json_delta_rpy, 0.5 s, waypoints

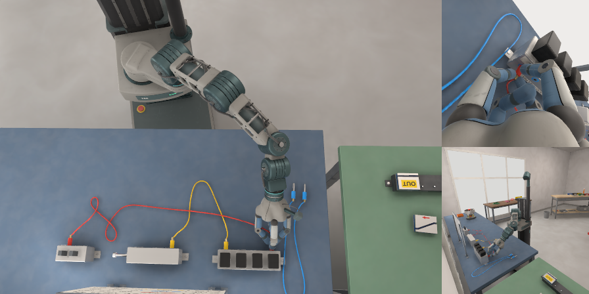R 778 360 43, 76 -15 -63, -18 -98 1, 3, tips 0 -11 158, 26 0 157, 0 10 158, 24 0 99. Base. Camera 833 244 1292, -31 0 -95, 16 99 -5

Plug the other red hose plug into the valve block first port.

{"arm": {"position": {"x": -0.2, "y": -0.7, "z": 2.1}, "rotation": {"roll": 0.2, "pitch": -0.6, "yaw": -0.1}, "grip": 0.00, "thumb": {"thumb_x": 0.0, "thumb_y": 14.6, "thumb_z": -5.6}, "index": {"index_x": 0.1, "index_y": 0.0, "index_z": 0.0}, "middle": {"middle_x": 0.0, "middle_y": -19.5, "middle_z": -9.7}, "ring": {"ring_x": 0.0, "ring_y": 0.0, "ring_z": 0.8}}, "base": {"forward": 0.2, "left": 0.0, "turn_left": -0.1}}
